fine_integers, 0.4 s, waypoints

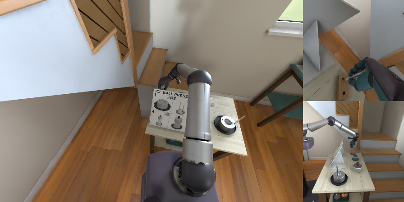R 675 71 123, 0 0 -100, -9 100 0, 1, tips 16 37 124, 24 54 125, 6 53 125, -10 42 57, -22 41 52. Base. Camera 18 155 841, 60 1 -80, 2 -100 0
67488,7093,12345,1455,-31373,7,97,1582,3733,12416,2417,5355,12541,642,5304,12545,-993,4159,5709,-2153,4092,5206,0,0,0

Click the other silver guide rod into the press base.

65559,-3224,16090,-1009,-31383,33,0,1582,4688,12113,2222,4857,12344,542,4755,12245,-1038,4254,5612,-2135,4142,5151,-7,2,1
